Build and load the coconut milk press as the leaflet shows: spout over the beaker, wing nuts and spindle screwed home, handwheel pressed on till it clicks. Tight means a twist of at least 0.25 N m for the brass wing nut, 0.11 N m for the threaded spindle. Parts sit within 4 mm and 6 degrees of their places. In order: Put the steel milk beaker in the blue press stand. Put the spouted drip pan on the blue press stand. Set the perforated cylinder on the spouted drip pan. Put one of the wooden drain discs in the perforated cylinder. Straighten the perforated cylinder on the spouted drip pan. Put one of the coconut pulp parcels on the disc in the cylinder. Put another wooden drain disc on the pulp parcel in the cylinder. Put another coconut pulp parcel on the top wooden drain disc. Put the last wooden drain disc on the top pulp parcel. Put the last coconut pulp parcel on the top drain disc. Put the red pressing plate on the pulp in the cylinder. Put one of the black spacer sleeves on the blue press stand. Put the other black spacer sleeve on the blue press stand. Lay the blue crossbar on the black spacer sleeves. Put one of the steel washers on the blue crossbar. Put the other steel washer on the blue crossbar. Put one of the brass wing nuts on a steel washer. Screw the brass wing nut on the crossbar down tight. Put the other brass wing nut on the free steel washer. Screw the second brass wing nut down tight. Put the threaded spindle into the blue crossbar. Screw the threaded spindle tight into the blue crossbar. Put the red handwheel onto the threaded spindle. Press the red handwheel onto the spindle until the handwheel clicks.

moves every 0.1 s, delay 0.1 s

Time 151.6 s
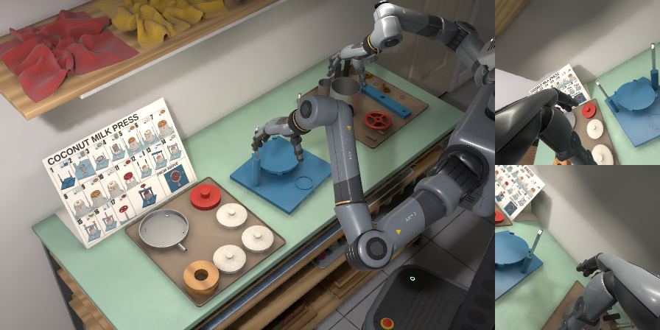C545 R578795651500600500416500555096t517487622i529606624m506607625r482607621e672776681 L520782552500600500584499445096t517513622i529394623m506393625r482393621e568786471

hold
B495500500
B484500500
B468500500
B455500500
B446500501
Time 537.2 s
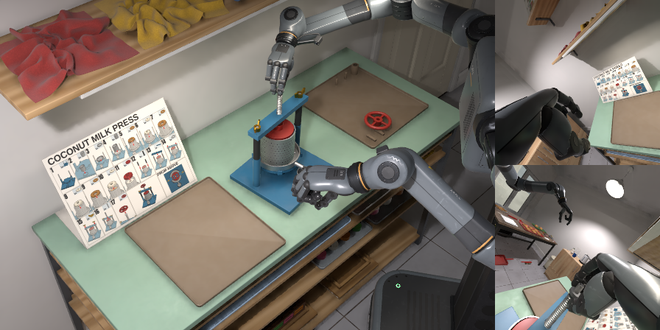C545 R522777611486588454473452417019t516528624i525564625m506562625r487540567e617735667 L532750479468594507592533480024t517482624i526426625m506456575r487460566e641750430

R501501498501533500500t501510498i500495499m500496499r500500497
R504499498500541500500t501510498
R504499497500539500500t502510498i499494499m500496499r500500497
R502500496500537500500t503511498i499492498m500496499
R501499494499536501500t504512497i499491497m500495498r500501498
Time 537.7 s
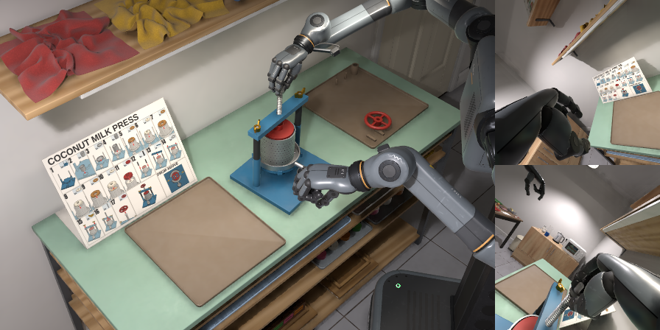C545 R522777612466588468434453441015t515530623i525564625m506560624r487540563e632730676 L532750479467594507592533480024t517482624i526426625m506456575r487460566e641750430

R501498494499537501500t504514496e492459491
R501499495500539500500t505516496r500501498e482465485
R501500495501542499500t505518495r500501498e471477480
R500500494501545499500t505517495r500500497e457480469
R499500495501548499500t505515496r500501497e447485458
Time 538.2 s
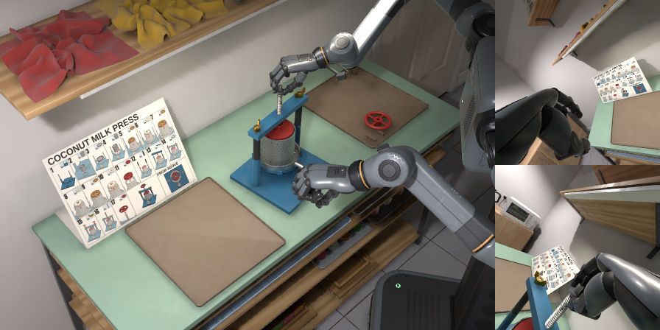C545 R522777612453588497412453499014t515529624i525562624m506558624r487541560e627713671 L532750479467594507592533480024t517482624i526426625m506456575r487460566e641751430

R498499495501552500500t505513496i499493498e441491444
R497499495502553500500t504510498i500495499m500498499e445501439
R498499495502537499500t501504499i500498499m500499499r500499501e463506454
R499499496501518499500t499500500i500501500m500501500
Rt500499500i500501500m500501500 L500499502
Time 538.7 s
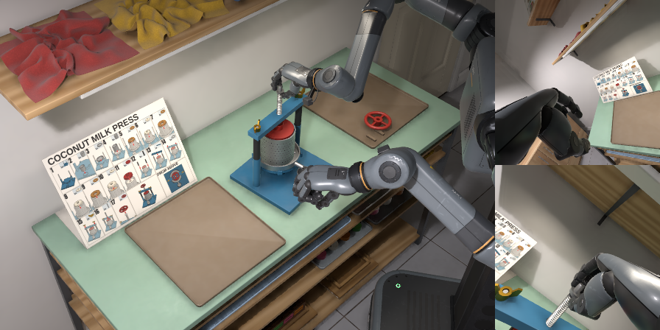C545 R523778611469589534440454565015t515530624i525563625m506559624r487542558e602711648 L532750478468594507592533481024t517482624i526426625m506456575r487460566e641750430

Rt500498500i500501500m500501500
Rt500498500i500502500m500502500
Rt500496500i500504500m500506500r500500501
Rt502497500i500504500m500507500r500499504
Rt502499500i500502500m500506500r500499506 L500500500
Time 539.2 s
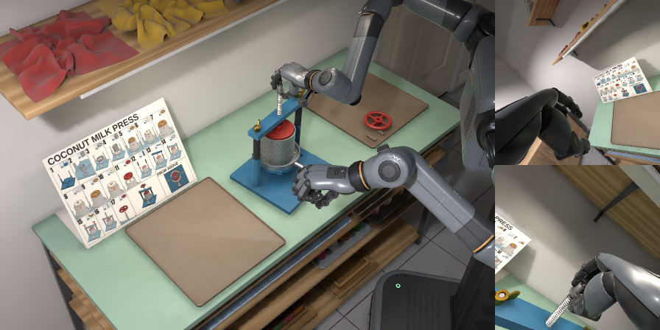C545 R523778611470589535443454568023t514526624i525567625m506564624r487541559e600711646 L532750479468594507592533480024t517482624i526426625m506456575r487460566e641750430

Rr500499506
Rt501501500m500501500r500500504
L501500500
hold
Rr500500501
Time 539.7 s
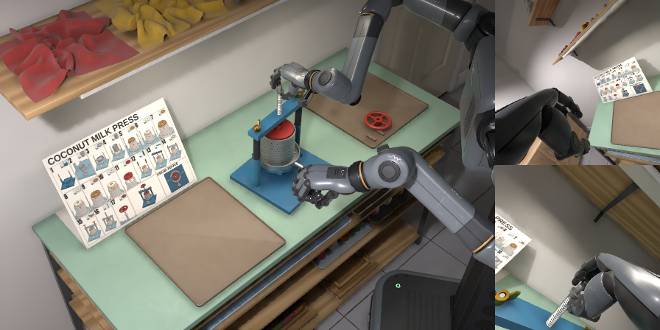C545 R523778611470589535443454568026t516526624i525568625m506568624r487540566e600711645 L532750479467594507592533480024t517482624i526426625m506456575r487460566e641750430

hold
hold
R500500502500477501500
R500500503500454501500e542487549
R503499504500447501500
R504499504499448500500e557511553
